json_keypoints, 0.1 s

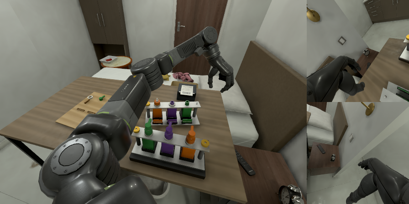R 365 -335 1190, 0 0 -100, 100 0 0, 96, tips 15 -12 123, 21 106 124, 4 106 125, -13 107 122, -28 104 102. L 591 312 1072, 0 0 -100, -27 96 0, 37, tips 15 -21 124, 24 -73 125, 7 -73 125, -9 -40 66, -21 -39 60. Base. Head 54 37. Camera 63 70 1397, 44 65 -62, 81 -59 -3
{"right": {"points": [365.5, -335.2, 1310.3, 307.1, -334.9, 1190.5, 423.1, -334.9, 1190.2], "thumb": [15.0, -12.1, 123.1], "index": [21.1, 105.7, 124.2], "middle": [4.0, 106.3, 125.3], "ring": [-12.5, 106.7, 121.6], "little": [-28.1, 104.4, 102.2]}, "left": {"points": [591.3, 312.2, 1191.9, 583.4, 339.2, 1071.8, 599.0, 284.4, 1071.9], "thumb": [15.5, -20.8, 123.8], "index": [23.6, -72.6, 125.3], "middle": [6.6, -73.2, 125.1], "ring": [-9.5, -40.3, 65.8], "little": [-21.4, -38.7, 59.7]}, "base": [0.0, 0.0, 0.000], "head": [0.942, 0.647]}

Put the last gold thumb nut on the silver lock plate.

{"right": {"points": [365.2, -335.2, 1310.5, 306.8, -334.8, 1190.7, 422.8, -334.9, 1190.2], "thumb": [14.9, -12.0, 123.1]}, "left": {"points": [587.1, 318.1, 1191.8, 578.5, 345.2, 1071.8, 595.1, 290.3, 1071.9], "thumb": [15.9, -20.7, 124.0], "index": [23.6, -73.6, 125.3], "middle": [5.7, -73.8, 125.1], "little": [-21.0, -38.8, 59.1]}, "base": [0.0, -0.1, 0.000]}
